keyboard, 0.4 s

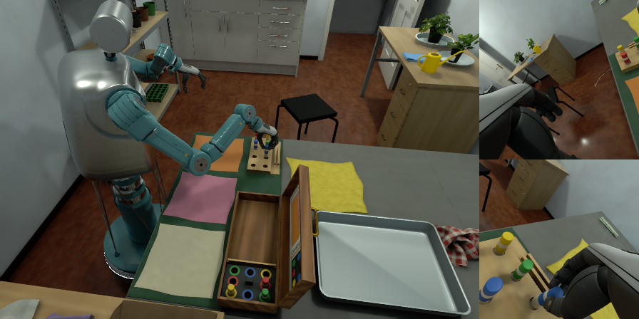R 124 839 1056, 0 100 0, 99 0 13, 12, tips 15 32 124, 21 59 125, 4 59 125. L -218 700 1335, 8 100 4, -91 9 -41, 70, tips 15 -4 125, 21 -89 126, 4 -89 125. Base. Camera 927, 0 66 75, 100 0 0

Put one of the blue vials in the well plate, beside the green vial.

R> a7 r50 s51 x12 thumb 0 2 -1 middle 0 -2 0
